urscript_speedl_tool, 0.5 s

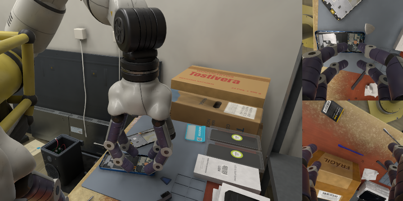R -151 300 94, 0 100 0, -10 0 99, 202, tips 29 -117 235, 29 116 235, -29 116 235, -29 -116 235. L -25 396 452, 0 100 1, 99 0 -16, 27, tips 29 27 235, 29 -26 235, -29 -26 235, -29 26 235. Camera 1204, 0 44 90, 100 -1 0

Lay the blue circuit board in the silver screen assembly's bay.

speedl(in_tool([0.000, 0.000, 0.000, 0.00, 0.00, 0.00]), a=5) # right
rq_move(0) # right
set_thumb([0.000, 0.000, 0.000]) # right
set_index([0.000, 0.000, 0.000]) # right
set_middle([0.000, 0.000, 0.000]) # right
set_ring([0.000, 0.000, 0.000]) # right
speedl(in_tool([-0.001, 0.002, 0.045, -0.01, -0.01, 0.02]), a=5) # left
rq_move(221) # left
set_thumb([0.000, 0.000, 0.000]) # left
set_index([0.000, 0.000, 0.000]) # left
set_middle([0.000, 0.000, 0.000]) # left
set_ring([0.000, 0.000, 0.000]) # left
